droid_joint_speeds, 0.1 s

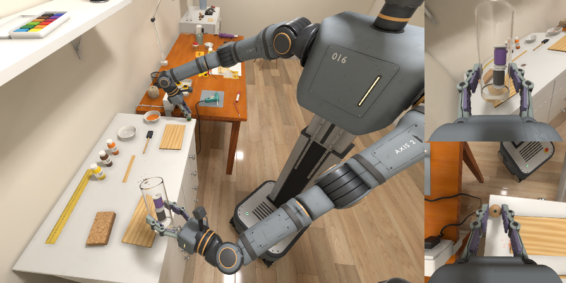R joints -6 63 54 74 -94 5, 244 -613 53, -33 27 -91, 64 77 0, 27. L joints 42 -14 31 83 -58 54, 654 -144 188, 33 -94 -9, -90 -28 -34, 60. Torso joints 821. Camera 687 118 743, -44 -51 -74, -77 64 2

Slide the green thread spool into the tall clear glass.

[0.04, 0.01, -0.02, -0.02, -0.05, -0.01, 0.81, 0.00, 0.00, 0.00, 0.00, 0.00, 0.00, 0.53, 0.000]
